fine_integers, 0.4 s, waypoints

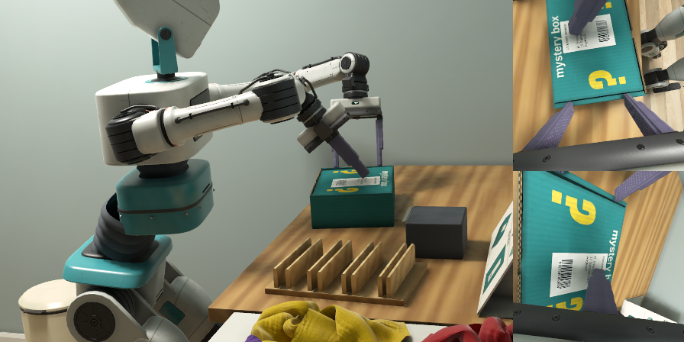R 508 62 105, 62 -1 -79, 79 -1 62, 0. L 491 221 90, -1 -35 -94, -100 4 0, 99. Base. Camera 558 -1783 552, -16 96 -23, 99 14 -8
50829,6184,10459,18499,18231,6271,0,49112,22143,9011,19862,-20612,3658,9934,0,0,0

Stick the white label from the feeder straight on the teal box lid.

53251,6177,9068,18501,18239,6265,14,49036,22199,7917,19955,-20673,3492,9947,-1,-3,-2
